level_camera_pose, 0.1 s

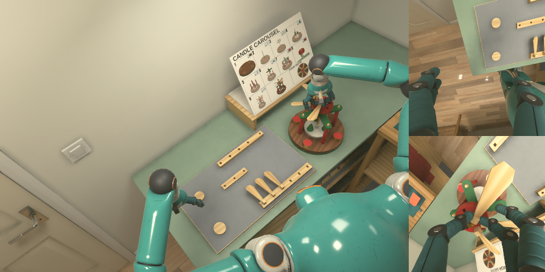R 324 1036 823, 17 99 4, -98 17 7, 22, tips 0 -14 146, 12 41 146, -12 9 146. L -218 972 371, -1 100 0, 93 1 38, 126, tips 0 75 145, 12 -74 147, -12 -74 147. Base. Camera 1286, -12 82 56, 99 14 0
R581759456517599504402517507022t500500500i500500500m500500500 L446743343499600500593501538126t500500500i500500500m500500500 B500500500

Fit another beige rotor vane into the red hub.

R581761456516599503402516507007t500504499m500494497
